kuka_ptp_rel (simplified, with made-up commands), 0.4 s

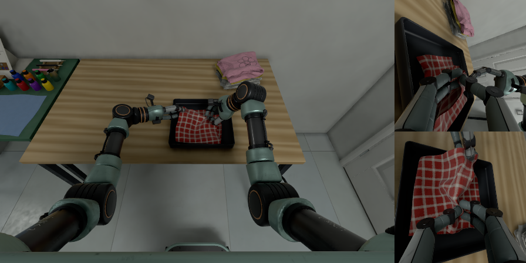R joints 28 -10 79 19 -85 -1, 632 -52 881, 32 49 -81, 93 0 36, 0, tips 0 -5 142, 12 7 145, -12 6 144. L joints 28 3 59 75 -67 69, 655 65 889, 40 -87 -30, -27 -42 86, 0, tips 0 5 143, 12 -5 145, -12 -6 145. Torso joints 726. Base. Head 0 54. Camera 127 0 1478, 58 0 -81, 0 -100 0

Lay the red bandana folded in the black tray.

R: PTP_REL {A1 -0.45, A2 -0.10, A3 -1.66, A4 -0.51, A5 5.07, A6 -3.39}
L: PTP_REL {A1 2.53, A2 -0.74, A3 -3.67, A4 -3.82, A5 1.87, A6 5.18}
L: GRIP(0.5)
